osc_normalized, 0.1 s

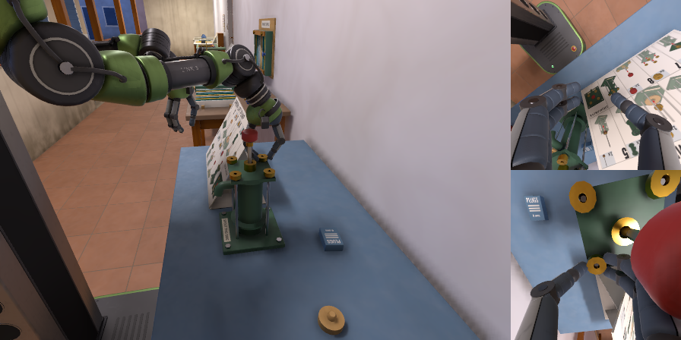R 529 49 949, 0 0 -100, -99 10 0, 21, tips 0 -20 146, 12 19 147, -12 18 147. L 320 250 975, 0 0 -100, 66 75 0, 44, tips 0 31 145, 12 -30 147, -12 -30 146. Base. Camera 378 -580 1259, 18 86 -49, 98 -20 1

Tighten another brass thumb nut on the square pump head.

[0.000, 0.000, 0.000, 0.000, 0.000, -0.007, 0.94, 0.000, 0.070, -0.042, 0.000, -0.058, -0.026, 0.000, -0.055, -0.027, 0.000, 0.000, 0.000, 0.000, 0.000, 0.000, 0.30, 0.000, 0.000, 0.000, 0.000, 0.000, 0.000, 0.000, 0.000, 0.000, 0.000, 0.000, 0.000]
